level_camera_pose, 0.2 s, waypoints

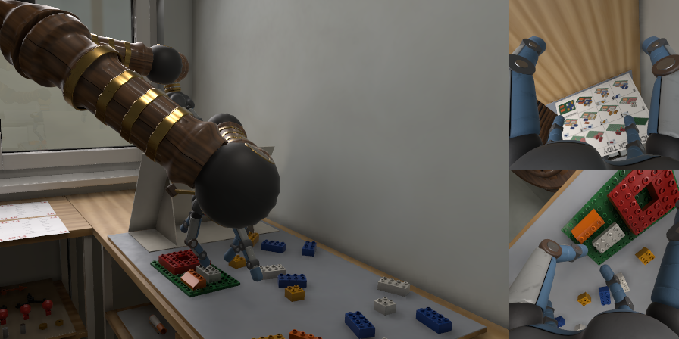R -76 386 1043, -5 100 7, 79 -1 61, 39, tips 0 -29 179, 146 0 157, 0 29 179, -146 0 157. L -252 216 1735, 20 97 -14, 59 0 81, 195, tips 0 110 179, 110 0 179, 0 -110 179, -110 0 179. Base. Camera 469, 0 18 98, 100 -2 0
R481597511495600507579499561039t500500500i500500500m500500500r500500500 L437554684520597486559500581195t500500500i500500500m500500500r500500500 B500500500

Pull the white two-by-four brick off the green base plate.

R481601511495600507584500554039i499500501r501500500 L437554684521597486560499580195
